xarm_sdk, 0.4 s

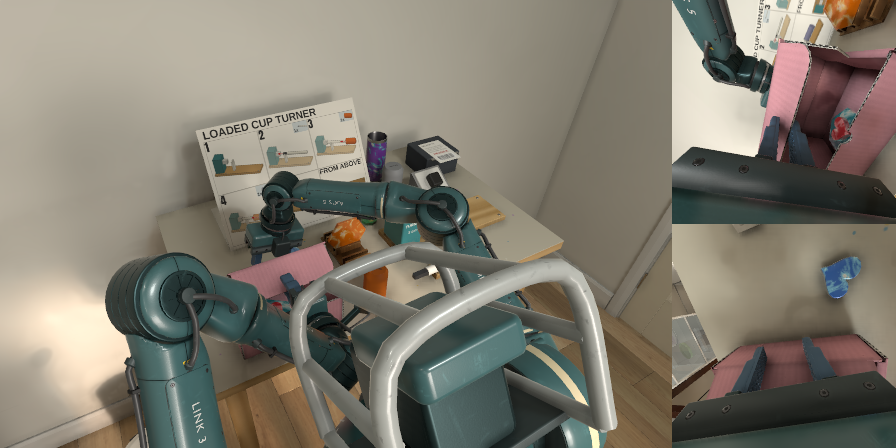R 567 -4 67, 7 20 -98, 3 -98 -20, 51. L 422 3 160, 99 2 -13, -13 -1 -99, 14. Base. Camera -99 174 756, 68 -35 -64, -45 -89 0
right.set_servo_cartesian([566.6, -4.4, 67.2, -168.6, -4.1, 0.8])
right.set_gripper_position(391)
left.set_servo_cartesian([421.9, 2.8, 159.7, -97.5, -0.3, -88.9])
left.set_gripper_position(110)
base.move(0.0, 0.0, 0.0)

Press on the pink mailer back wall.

right.set_servo_cartesian([567.5, -4.4, 64.6, -168.6, -9.5, 1.3])
right.set_gripper_position(390)
left.set_servo_cartesian([428.1, 4.7, 133.0, -100.5, 0.5, -88.8])
left.set_gripper_position(92)
